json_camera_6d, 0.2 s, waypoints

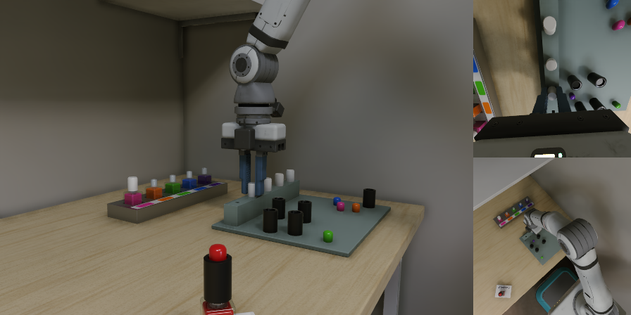R 30 57 759, 0 99 15, 88 7 -48, 17. Camera 225, 1 -99 -14
{"arm": {"position": [0.030, 0.057, 0.759], "rotation": [0.481, -0.126, 0.868, 0.877, 0.074, -0.475], "gripper": 0.017}}

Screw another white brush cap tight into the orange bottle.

{"arm": {"position": [0.030, 0.043, 0.757], "rotation": [0.481, -0.126, 0.868, 0.877, 0.074, -0.475], "gripper": 0.001}}
